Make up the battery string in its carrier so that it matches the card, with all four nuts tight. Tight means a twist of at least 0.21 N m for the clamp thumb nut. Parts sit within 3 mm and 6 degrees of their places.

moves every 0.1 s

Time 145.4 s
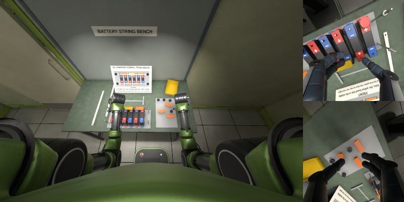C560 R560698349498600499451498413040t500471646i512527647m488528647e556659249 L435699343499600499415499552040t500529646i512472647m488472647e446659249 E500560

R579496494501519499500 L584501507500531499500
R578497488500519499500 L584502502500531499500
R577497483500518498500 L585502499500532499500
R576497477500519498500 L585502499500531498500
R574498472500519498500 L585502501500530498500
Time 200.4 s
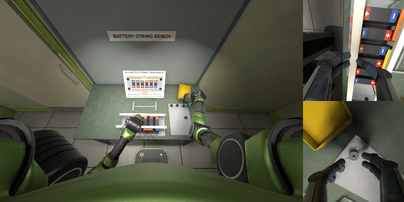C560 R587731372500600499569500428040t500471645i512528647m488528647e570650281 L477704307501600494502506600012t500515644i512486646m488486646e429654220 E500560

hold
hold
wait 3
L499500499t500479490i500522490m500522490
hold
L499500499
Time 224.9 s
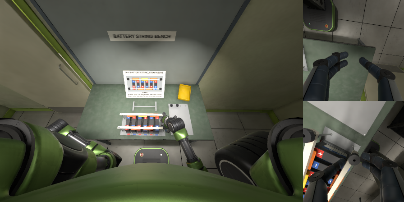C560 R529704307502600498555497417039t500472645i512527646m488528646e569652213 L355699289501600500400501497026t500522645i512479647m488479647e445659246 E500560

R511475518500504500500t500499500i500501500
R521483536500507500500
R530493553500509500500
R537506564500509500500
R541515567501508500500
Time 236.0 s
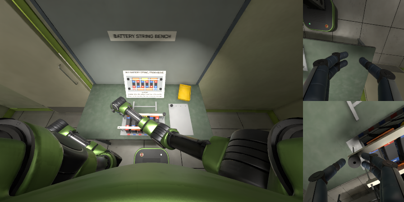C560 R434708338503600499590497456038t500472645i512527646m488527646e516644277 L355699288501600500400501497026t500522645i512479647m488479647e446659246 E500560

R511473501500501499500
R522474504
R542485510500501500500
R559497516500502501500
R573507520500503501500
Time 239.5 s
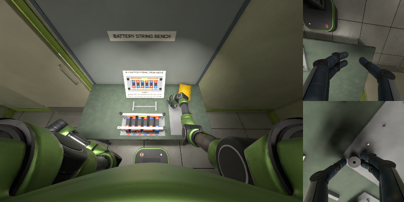C560 R555740373500600499569500428031t500475645i512523646m488524646e560652281 L355699288501600500400501497026t500522645i512479647m488479647e445659246 E500560

R501500500t500504500i500495500m500496500
Rt500504500i500495500m500496500
R500499499t500504500i500495500m500496500
R500498499t500504500i500495500m500496500
R500497499t500499500i500501500m500496500
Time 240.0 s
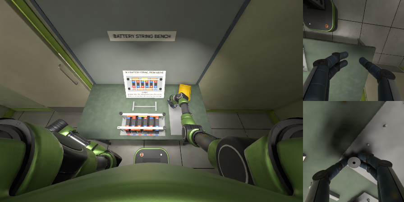C560 R555740373500600500569500428023t500479646i512519647m488520646e560652281 L355699288501600500400501497026t500522645i512479647m488479647e445659246 E500560

R500493499t500505498i500496498m500497499
R500487499t500511496i500491497m500493498
R500477499t500514495i500489496m500491497
R501470498t500510496i500491497m500493497
R501476498t500510497m500492497
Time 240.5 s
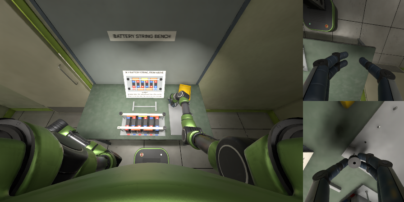C560 R555732373500600500569500428021t500481644i512518646m488519646e559653278 L355699288501600500400501497026t500522645i512479647m488479647e445659246 E500560

hold
hold
hold
hold
R492492496500497500500
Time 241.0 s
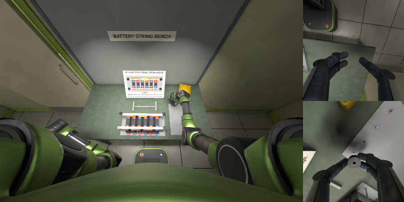C560 R555730373500600500569500428021t500481645i512518646m488519646e559653277 L355699288501600500400501497026t500522645i512479647m488479647e445659246 E500560

R482485491500493500500
R464478482500487500500
R449474475500481500500
R437471468500476500500i500490497
R432470466500474500500t500512496i500489496m500490497
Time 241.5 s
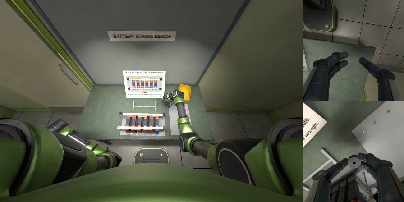C560 R535720364501600500585499448021t500481645i512518646m488519646e555656270 L355699288501600500400501497026t500522645i512479647m488479647e445659246 E500560

R431470464499472500500t500513495i500487496m500489496
R431470462499471500500t500514495m500488496
R432470461499471500500
R432471460499470500500m500489496
R432475459499469500500
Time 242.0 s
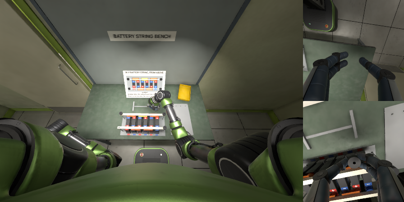C560 R504707348502600500599498490020t500481645i512518647m488519646e550657264 L355699288501600500400501497026t500522645i512479647m488479647e445659246 E500560

R431479458499468500500
R430483456499467500500
R430486455499466500500
R429488456499466500500
R429488456499466500500
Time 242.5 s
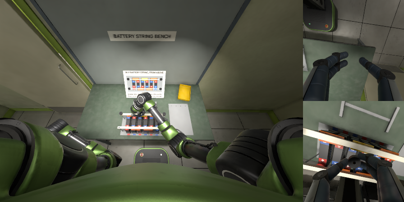C560 R472700329504600501591496540020t500481645i512518647m488519646e541655267 L355699288501600500400501497026t500522645i512479647m488479647e446659246 E500560

R429488456499466501500
R429488457500467501500
R430489459500468501500
R433491463500470500500
R447500470500476500500
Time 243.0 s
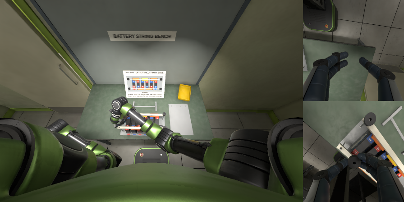C560 R444696313503600503564496577020t500481645i512518647m488519646e522648272 L355699288501600500400501497026t500522645i512479647m488479647e446659246 E500560

R463510479500484500500
R482517488499491501500
R493517495
R500513498
R502508499
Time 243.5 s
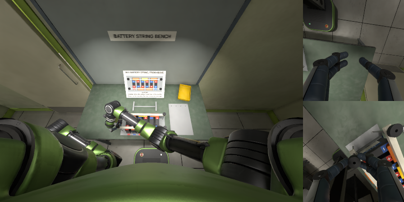C560 R434702307502600503552497586020t500481645i512518647m488519646e514644273 L355699288501600500400501497026t500522645i512479647m488479647e446659246 E500560

R501504499
hold
hold
hold
hold
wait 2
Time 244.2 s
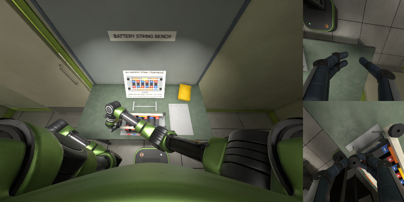C560 R434703307502600503552497586020t500481645i512518647m488519646e514644273 L355699288501600500400501497026t500522645i512479647m488479647e446659246 E500560

R502499499
R502499499
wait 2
R502505499
R502510500501500501500
R502513500
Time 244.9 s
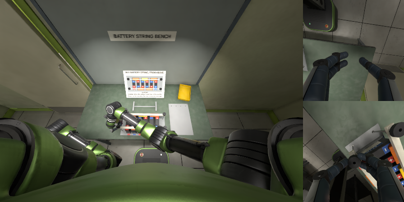C560 R434706308502600503552496585020t500481645i512518647m488519646e514644273 L355699288501600500400501497026t500522645i512479647m488479647e446659246 E500560

R501513499501503501500
R501509499500517500500
R501505499500533500500
R501500500500545500500
R502500500500549500500
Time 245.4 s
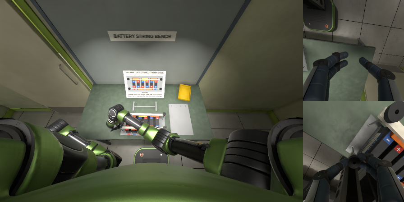C560 R434708308503600502581496558020t500481645i512517647m488518646e518647271 L355699289501600500400501497026t500522645i512479647m488479647e446659246 E500560

R502500500500550500500
R502500500501549500500
R502501500501549501500
R502500500501546501500
R501500500501533501500
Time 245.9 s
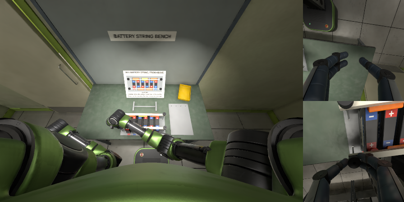C560 R434708308504600500599496489020t500481645i512517647m488518646e525651264 L355699289501600500400501497026t500522645i512479647m488479647e446659246 E500560

hold
R501500499
hold
R501500499500500500500
Rt500510496i500490496m500492497
Rt500504499i500497499m500497499
Rt500499500i500501500m500501500
Rt500498500i500502500m500502500
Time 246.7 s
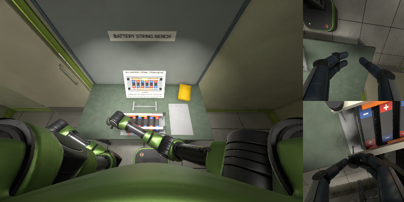C560 R434708308503600500598497480023t500479645i512519647m488520646e525652263 L355699289501600500400501497026t500522645i512479647m488479647e446659246 E500560

Rt500497500i500503500m500503500
Rt500496500i500504500m500504500
Rt500493500i500508500m500506500
R501499499t500495501i500506500
Rm500503501
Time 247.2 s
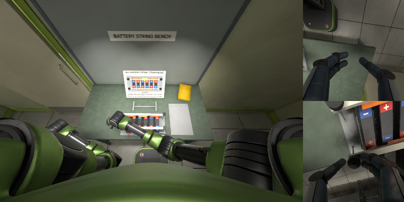C560 R434709308503600500598497480037t500472645i512526647m488526646e525652263 L355699288501600500400501497026t500522645i512479647m488479647e446659246 E500560

hold
R501497499
R501487499
R501476499t500499500i500501500m500501500
R501470499
R501471499
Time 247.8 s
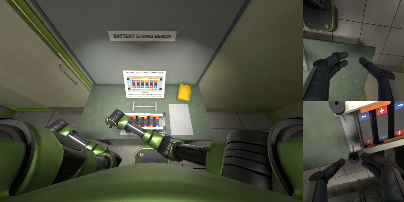C560 R434702308503600500598497480039t500471646i512527647m488527647e525652263 L355699288501600500400501497026t500522645i512479647m488479647e446659246 E500560

R501480499
hold
hold
hold
R511494498500498500500 L503494509500498500500t500504500i500496500m500496500
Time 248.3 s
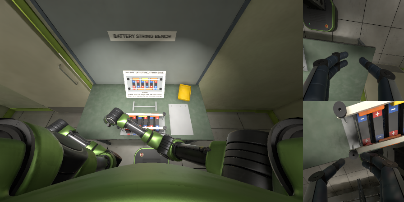C560 R434697308503600500598497480040t500471646i512528647m488528647e524651263 L355699289501600500400501497026t500522645i512479647m488479647e446659246 E500560

R524490497500495500500 L507489521500496500500t500507500i500493500m500493500
R545489495500490500500 L518487540501495501500
R563492494500485500500 L531490553500494501500
R576496494500483501500 L546494559
R582498496499483501500 L558496556
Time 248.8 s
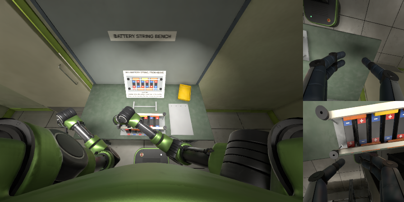C560 R451694307503600501600497494040t500471646i512528647m488528647e540657257 L362695304500600500400500491039t500529645i512473647m488472647e443659249 E500560

R583501504499484501500 L569499546
R583502511499486500500 L576500535501502499500
R582504513500489500500 L580503521501504499500
R582505510500492500500 L583504509501505499500
R583506503 L584505496500505499500
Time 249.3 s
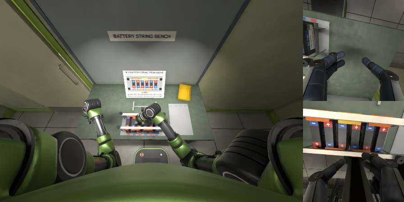C560 R487695310501600500599499515040t500471646i512528647m488528647e557659244 L394695321499600500400499493040t500529645i512472647m488472647e447659244 E500560

R583507497 L582505484500506499500
R580508490500501499500 L577506473500506499500
R574508487500502499500 L567507466500505499500
R556511487500502499500 L549511468500504498500
R536515491500502499500 L530515476
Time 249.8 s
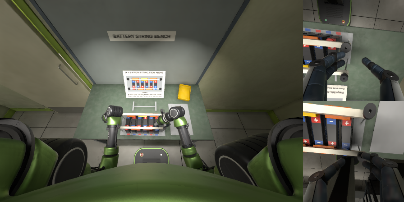C560 R523698307499600500599501516040t500471646i512528647m488528647e560657227 L429699312498600501400498501040t500529645i512472647m488472647e444657226 E500560

R518519496 L514518487
R507520499 L505519495
R502518500 L501518499
R501516500 L501516499
R501511499 L501511499
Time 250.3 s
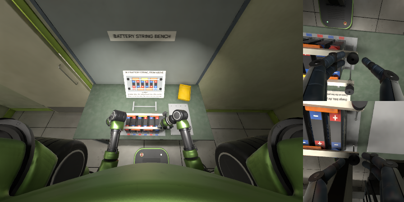C560 R528706306500600500599500515040t500471646i512528647m488528647e560656223 L433707308500600500400500502040t500529645i512472647m488472647e444656222 E500560

R500506499500500500500
L500502499
hold
R500500499
hold
hold
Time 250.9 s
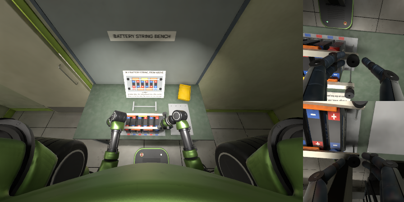C560 R528708306500600500599500515040t500471646i512528647m488528647e560656223 L433709308500600500400500502040t500529645i512472647m488472647e444656222 E500560

hold
hold
R499500499
hold
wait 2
R505499501 L505498499
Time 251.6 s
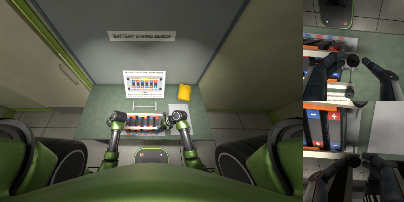C560 R528708306500600500599500515040t500471646i512528647m488528647e560656223 L433709308500600500400500502040t500529645i512472647m488472647e444656222 E500560

R509498503 L510496501
R511498511 L513496508
R512498518 L515498516
R518499519 L520499515
R525500513500500500500t500503499 L527500509
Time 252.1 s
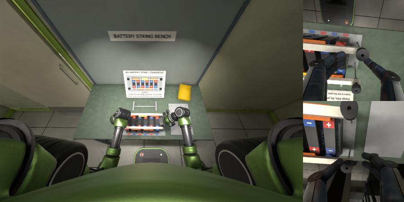C560 R534707312500600500599500515044t500467646i512528647m488528647e558657228 L440707313500600500400500502044t500534646i512472647m488472647e443657227 E500560

R528500498t500505499 L528500493t500495500
R526500483 L523500479t500493500
R513500470t500505499 L509499469500500500500t500494499
R498500466t500502500 L493500466t500497499
R481500474t500499500 L478500477
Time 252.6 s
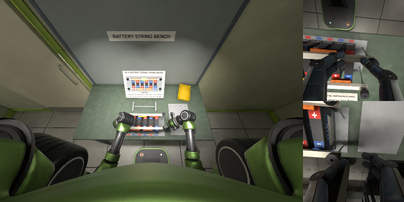C560 R539708304500600500599500515035t500476645i512528647m488528647e554656221 L444707304499600501400499503036t500525645i512472647m488472647e437655221 E500560

R472500488t500496501 L471501492t500502501
R472500505t500495501 L474501510t500503501
R479501519t500495501 L482501521t500504501
R491501527t500496501 L495500528t500505501
R502501529 L507500529t500502500
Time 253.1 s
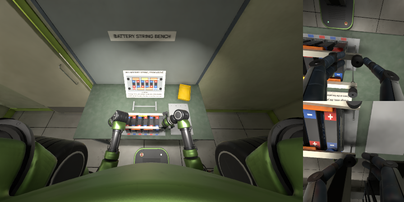C560 R531708308500600500599500515043t500468646i512528647m488528647e559657225 L437708309500600500400500502043t500532646i512472647m488472647e443656223 E500560

R516500523 L520500521
R525500512 L527500509t500497499
R528499496t500502499 L528500492t500496499
R524499481t500503499 L521499478
R511499471 L507499470
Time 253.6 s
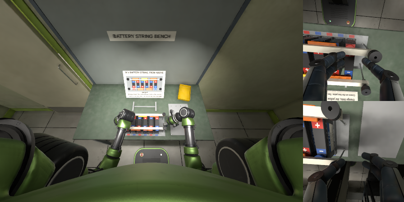C560 R540708309500600500599500515038t500473645i512528647m488528647e555657225 L446708308499600501400499503038t500528645i512472647m488472647e440657225 E500560

R496500467t500501500 L492499468t500499500
R481500474t500498501 L478500478t500502501
R472500487t500495501 L471501493
R472501504t500493502 L473501510t500504501
R477501518t500493501 L481501522t500506501
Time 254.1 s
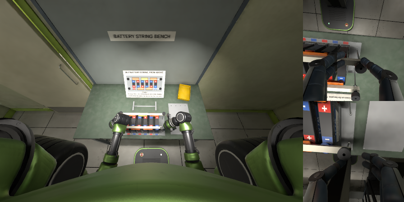C560 R533708304500600500599500515039t500472646i512528647m488528647e558655221 L437708305500600500400500502038t500527645i512472647m488472647e441655220 E500560

R489501527 L494500529
R501500530t500498500 L506500530
R515500523 L519500521
R525500512t500501500 L527500509t500497500
R528500495t500503500 L527499491
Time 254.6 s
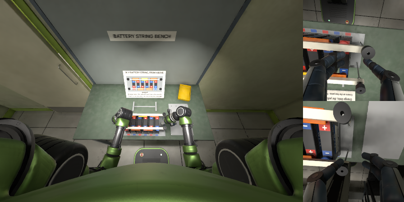C560 R537708312500600500599500515043t500468646i512528647m488528647e557657228 L443708312499600500400499502043t500532646i512472647m488472647e442657227 E500560

R523499481 L521499478t500497500
R510499470t500503500 L506499469t500496499
R496500466 L491500468
R481501474 L477501478
R472501487t500495501 L471501492t500504501
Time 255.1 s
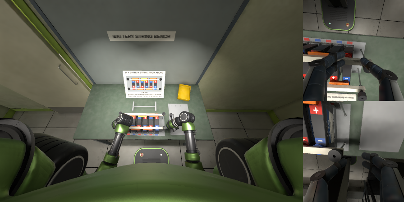C560 R537708303500600500599500515035t500476645i512528647m488528647e555655220 L441708304499600500400499503035t500524644i512472647m488472647e438655220 E500560

R471501504t500493501 L473501509t500505501
R477500518t500493501 L480501522t500506501
R489500527t500495500 L493500529t500505501
R501500529 L506500530
R515501523 L519500521
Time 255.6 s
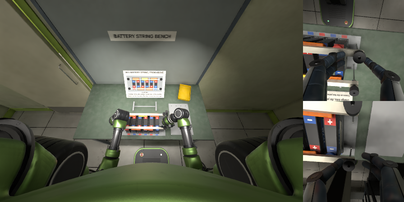C560 R532708310500600500599500515044t500467646i512528647m488528647e559657226 L438708311500600500400500502044t500533646i512472647m488472647e443656224 E500560

R525500512t500502500 L527500508
R527499495t500503500 L527499491t500497500
R523499481t500503500 L520499478t500497499
R510500471t500503500 L506499469t500496499
R496500467 L491500468
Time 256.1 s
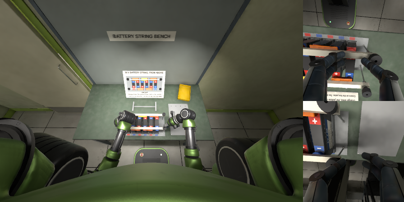C560 R540708306499600500599501514036t500475645i512528647m488528647e554657223 L446708306499600501400499503036t500526645i512472647m488472647e438656223 E500560

R481500474 L478500478
R472500486t500494501 L471501492
R471501504t500493501 L472501509t500505501
R475501516t500493501 L477501520t500506502
R481501517t500495501 L482501520t500506501
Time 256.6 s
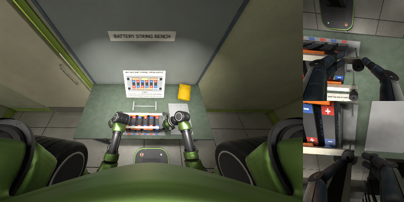C560 R531708306500600500599500515042t500469646i512528647m488528647e559656223 L436708307500600500400500502041t500530646i512472647m488472647e442655221 E500560

R485501510 L486500514
R491501502t500501500 L491500504t500500499
L496499499t500498500
R499499496t500503500
Rt500502500
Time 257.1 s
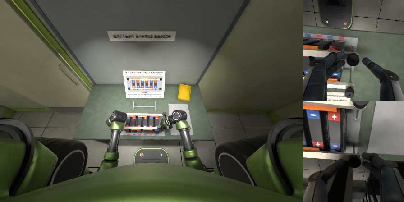C560 R528708306500600500599500515041t500470646i512528647m488528647e560656224 L433708308500600500400500502040t500530646i512472647m488472647e443656222 E500560

hold
hold
hold
hold
R506499500 L505499499
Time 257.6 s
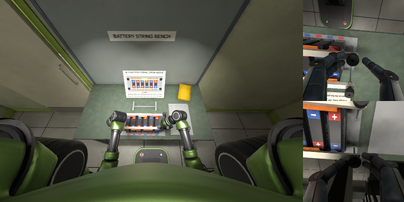C560 R528708306500600500599500515040t500471646i512528647m488528647e560656223 L433708308500600500400500502040t500529646i512472647m488472647e444656221 E500560

R510498502 L511499500
R512498510 L514499508
R512499518 L515499515
R518500519 L520500516
R525500513t500503499 L527500509t500496499
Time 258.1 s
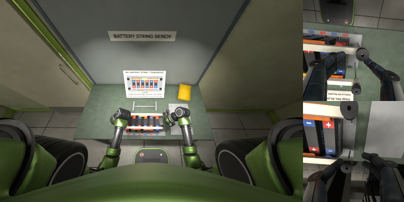C560 R534708312500600500599500515044t500467646i512528647m488528647e558657228 L440708313499600501400499502044t500533646i512472647m488472647e443657227 E500560

R528500499t500504499 L528500494t500494499
R526500483t500505499 L523500479
R513500471t500504499 L508499469t500494499
R498500466 L493500466
R481500474 L478500477
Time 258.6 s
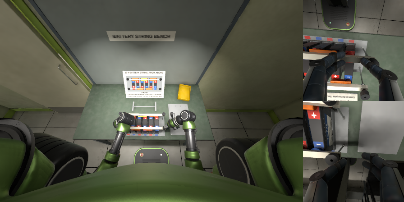C560 R539708304499600500599500515036t500475644i512528647m488528647e554656221 L444708304499600501400499503036t500525645i512472647m488472647e437655221 E500560

R472500487t500496501 L471501493t500503501
R472500505t500495501 L474500510t500503501
R478501519t500494501 L482501522t500505501
R490501527t500495501 L495500529t500505501
R502501530 L507500530t500502500
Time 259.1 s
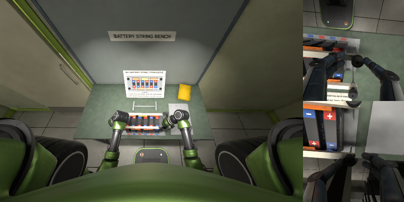C560 R531708308500600500599500515043t500467646i512528647m488528647e559656225 L437708310500600500400500502043t500533646i512472647m488472647e443656223 E500560

R515500524t500501500 L519500521
R524500513 L527500509t500497499
R527499496t500503500 L528499492t500496499
R524499482t500503500 L521499478
R511499471 L506499470
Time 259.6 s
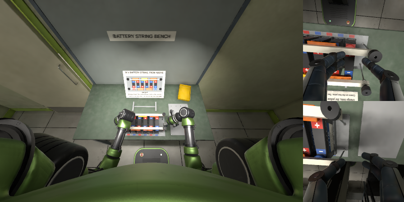C560 R540708309500600500599500515038t500473645i512528647m488528647e555657226 L446708309499600501400499503038t500528645i512472647m488472647e440657225 E500560

R496500467 L491500468t500499500
R481500474 L478501478
R472501487t500495501 L470501492t500504501
R471501504t500493501 L468500510t500505501
R477501518t500493501 L470500520
